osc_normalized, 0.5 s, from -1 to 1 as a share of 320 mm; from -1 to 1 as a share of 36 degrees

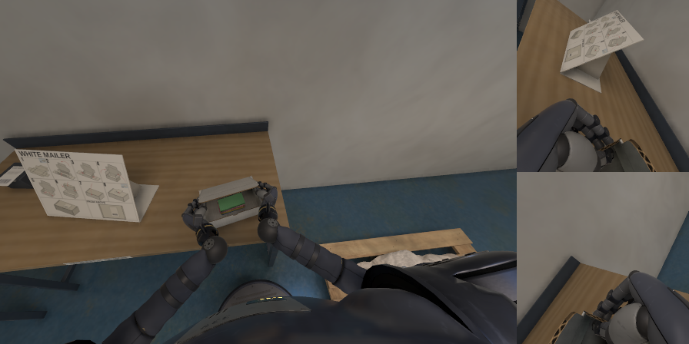R 511 -87 937, 84 47 -28, 42 -88 -21, 0, tips 14 38 124, 19 51 125, 5 54 125, -12 55 121, -27 52 109. L 481 138 938, 93 -23 -28, -18 -96 20, 0, tips 15 -37 124, 21 -51 124, 4 -54 126, -12 -53 122, -27 -50 109. Base. Head -12 52. Camera 123 -15 1520, 61 -12 -78, -20 -98 0

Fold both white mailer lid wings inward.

[0.003, -0.010, 0.003, -0.175, -0.019, -0.032, 1.00, -0.002, -0.044, 0.025, 0.002, 0.023, 0.011, -0.003, 0.010, 0.005, -0.001, 0.011, 0.004, -0.005, 0.002, 0.002, -0.005, 0.012, 0.004, 0.167, 0.027, 0.035, 1.00, -0.001, 0.053, 0.028, 0.000, -0.024, 0.010, -0.002, -0.019, 0.010, -0.001, -0.010, 0.004, 0.000, 0.000, 0.000, 0.000, 0.000, 0.000, 0.000, 0.000]
